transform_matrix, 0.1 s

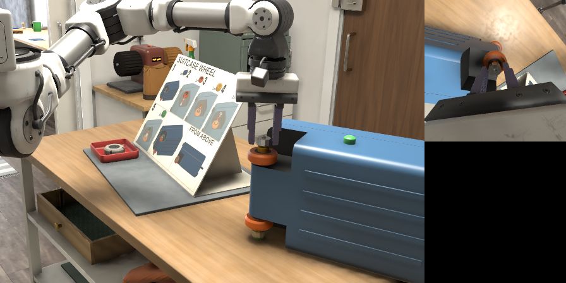R 674 -137 216, 0 0 -100, -76 65 0, 34. Camera 17 -795 519, 59 74 -32, 78 -62 2
matrix: -0.646 -0.764 0.000 0.674 -0.764 0.646 0.002 -0.137 -0.001 0.002 -1.000 0.216; gripper: 0.034

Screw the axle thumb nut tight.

matrix: -0.237 -0.972 -0.001 0.674 -0.972 0.237 0.002 -0.137 -0.002 0.002 -1.000 0.216
